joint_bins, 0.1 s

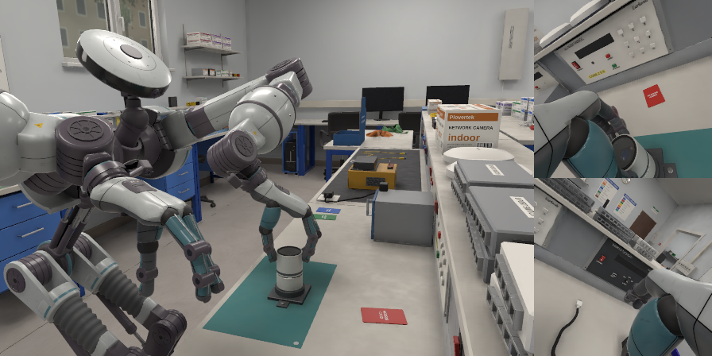R joints 65 114 -28 139 49 -54 77, 585 -483 193, 28 -16 -95, 91 -28 31, 119, tips 21 -14 152, 30 130 154, 6 130 154. L joints 149 10 -109 113 75 -89 127, 647 -129 99, 1 -2 -100, -91 -42 0, 49, tips 22 -22 153, 34 -93 155, 9 -92 154. Torso joints 285. Base. Camera 877 -919 458, -32 92 -22, 94 33 -2

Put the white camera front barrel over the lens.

128 128 128 128 128 128 128 255 128 128 128 128 128 128 128 128 128 127 139 127 134 118 151 94 74 128 128 128 128 128 128 128 128 128 128 128 128 128
